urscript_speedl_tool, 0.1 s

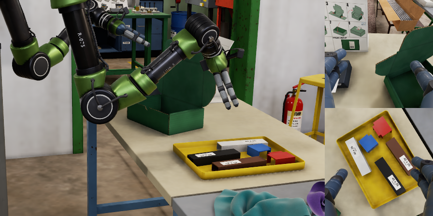R 213 384 1547, 41 91 -1, -10 3 -99, 109, tips 0 -64 146, 12 62 147, -12 62 147. L -66 307 2089, 86 47 20, 23 0 -97, 110, tips 0 64 146, 12 -62 147, -12 -62 147. Base. Camera 1384, 1 26 96, 100 -3 0

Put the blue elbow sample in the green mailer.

speedl(in_tool([0.063, -0.061, 0.121, -0.33, -0.53, 1.01]), a=5) # right
rq_move(71) # right
set_thumb([0.000, 0.045, -0.004]) # right
set_index([0.000, -0.045, -0.003]) # right
set_middle([0.000, -0.045, -0.004]) # right
speedl(in_tool([-0.097, 0.008, 0.024, 0.00, 0.00, 0.00]), a=5) # left
rq_move(70) # left
set_thumb([0.000, -0.045, -0.004]) # left
set_index([0.000, 0.044, -0.003]) # left
set_middle([0.000, 0.045, -0.003]) # left
set_base([0.000, 0.000, 0.00])
